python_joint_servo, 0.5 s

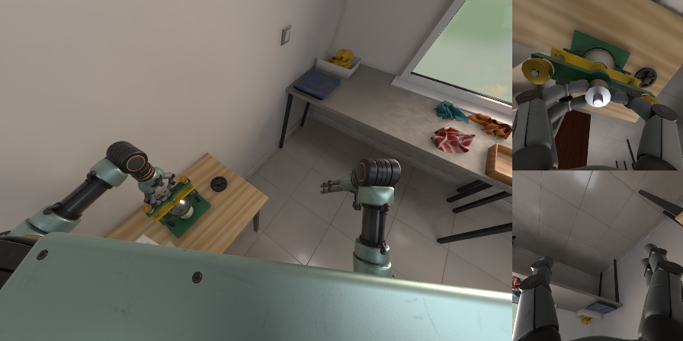R joints 0 7 126 1 -110 -89, 436 -284 264, 27 -11 -96, 1 99 -11, 126, tips 0 -75 146, 12 74 147, -12 74 147. L joints -14 56 123 53 -95 -169, 351 384 239, 0 0 -100, 96 -26 0, 25, tips 0 23 129, 12 -19 131, -12 -19 131. Torso joints 895. Base. Camera 121 9 842, 53 6 -85, 12 -99 0
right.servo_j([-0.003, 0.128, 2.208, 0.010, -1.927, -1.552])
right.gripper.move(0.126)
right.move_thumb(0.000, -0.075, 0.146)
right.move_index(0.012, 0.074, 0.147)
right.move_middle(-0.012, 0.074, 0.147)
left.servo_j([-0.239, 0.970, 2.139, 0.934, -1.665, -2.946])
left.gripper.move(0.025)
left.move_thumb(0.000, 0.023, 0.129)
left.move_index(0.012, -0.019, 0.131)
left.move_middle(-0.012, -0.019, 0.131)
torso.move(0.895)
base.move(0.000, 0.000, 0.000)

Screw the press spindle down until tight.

left.servo_j([-0.232, 0.962, 2.134, 0.933, -1.673, -2.355])
left.gripper.move(0.037)
left.move_thumb(0.000, 0.028, 0.130)
left.move_index(0.012, -0.026, 0.131)
left.move_middle(-0.012, -0.026, 0.131)
